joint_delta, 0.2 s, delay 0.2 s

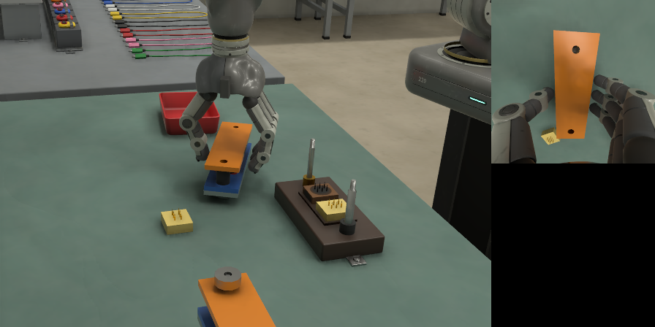R joints 29 31 19 110 -27 50 -152, 549 -110 58, -3 1 -100, -73 68 3, 70, tips 0 -48 175, 30 45 178, 0 45 178, -30 45 178. Torso joints 687. Camera 1179 768 552, -54 -72 -43, -81 58 5

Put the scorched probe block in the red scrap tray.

R509434526493503584451501t500500500i500500500m500500500r500500500
